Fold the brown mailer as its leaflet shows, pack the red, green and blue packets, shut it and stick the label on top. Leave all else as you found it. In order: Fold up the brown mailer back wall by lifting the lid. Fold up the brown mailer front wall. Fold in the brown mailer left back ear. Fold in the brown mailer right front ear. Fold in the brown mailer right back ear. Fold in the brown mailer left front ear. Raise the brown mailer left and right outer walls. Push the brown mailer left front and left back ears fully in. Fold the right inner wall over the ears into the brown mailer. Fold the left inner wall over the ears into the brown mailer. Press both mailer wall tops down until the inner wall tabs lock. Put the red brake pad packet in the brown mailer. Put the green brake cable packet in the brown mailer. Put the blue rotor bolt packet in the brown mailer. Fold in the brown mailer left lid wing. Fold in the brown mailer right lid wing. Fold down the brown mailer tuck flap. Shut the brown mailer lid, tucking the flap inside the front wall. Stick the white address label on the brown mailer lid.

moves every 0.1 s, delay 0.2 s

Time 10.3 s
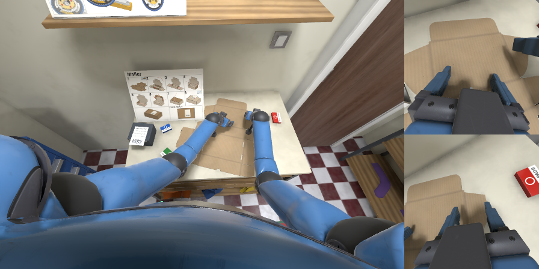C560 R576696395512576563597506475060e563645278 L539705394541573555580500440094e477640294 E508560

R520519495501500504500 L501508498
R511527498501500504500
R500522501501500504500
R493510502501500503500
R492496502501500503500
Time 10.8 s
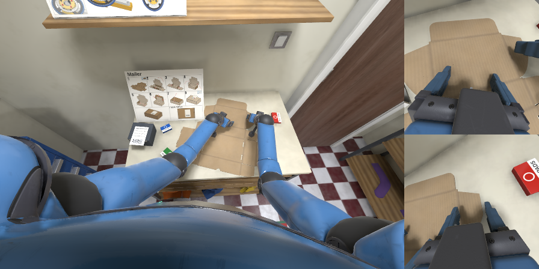C560 R581704394507576565596513475060e565644278 L539705394541572555580500440094e477640295 E508560

R494487501501500504491
R493483501502500508500
R492483502503499513482
R492487501505499522500
R496489501508500532500
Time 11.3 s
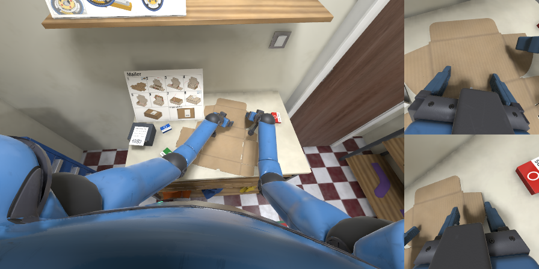C560 R578697395498574567594524476044e566645277 L539705394541573555580500440093e477640295 E508560

R500493501509500534492
R502503501507499528500
R505513499505499519464
R510518497502499509500
R511516497499499502500
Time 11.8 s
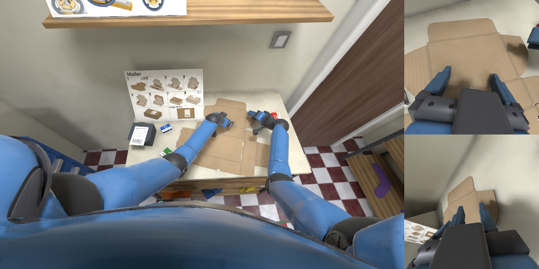C560 R577696395464555575570570482022e573644277 L539705394541572555580500440093e477640295 E508560

R507509498
hold
hold
hold
hold
hold
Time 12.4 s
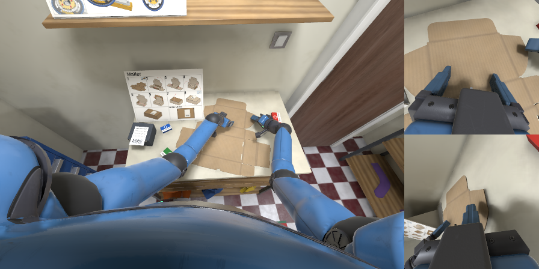C560 R580700394463555575569571482000e575642279 L539705394541572555580500440093e477640295 E508560

R501503501
hold
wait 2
R503496500497500489530
R505489501495500477540
R506484501495500472540
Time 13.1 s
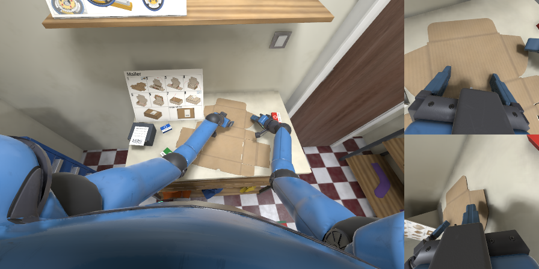C560 R580700394464556574570569482000e574643279 L539705394541572555580500440093e477640295 E508560

R507488500494500472540
R504508501493500472540
R500526502493500474530
R499521501496500483500
R501508500
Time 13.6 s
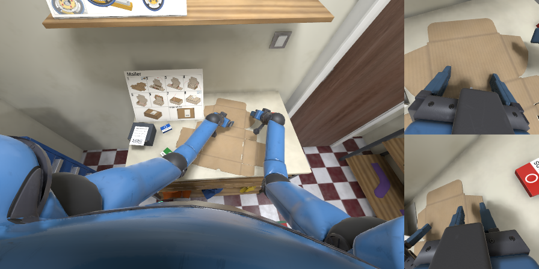C560 R582698395499575566595522477052e567644278 L539705394541572555580500440093e477640295 E508560

hold
hold
R500510501500500501500
R498517502
R495513502500500502500
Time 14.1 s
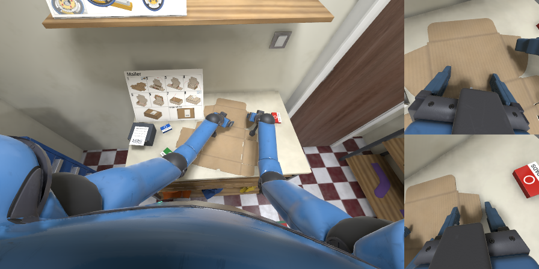C560 R581701395506576565596512477060e566644278 L539705394541572555580500440093e477640295 E508560

R493504502500500503500
R494498502501500504500
R497492501501499504500
R496488501501499505500
R494488502501500506491
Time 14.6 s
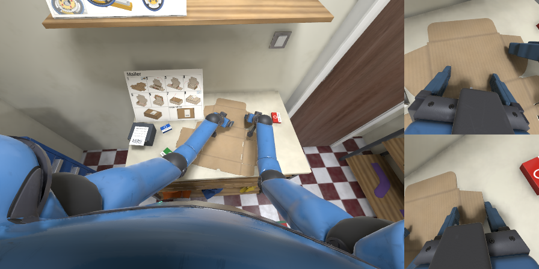C560 R579704396503575566596516476062e565644279 L539705394541572555580500440093e477640295 E508560

R493489502502500507500
R492490502503500511482
R493491502505499523500 L501508498
R495494500507499534489
R500499501508500534500
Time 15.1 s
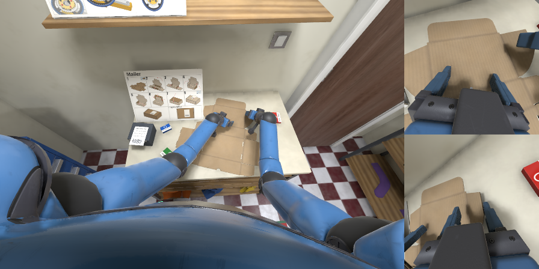C560 R576696397492572568592532478045e567645278 L539705394541572556580500441093e477640295 E508560

R501507501506500526464
R505514499503499515500
R510518497
R509515497
R501508499499499501500
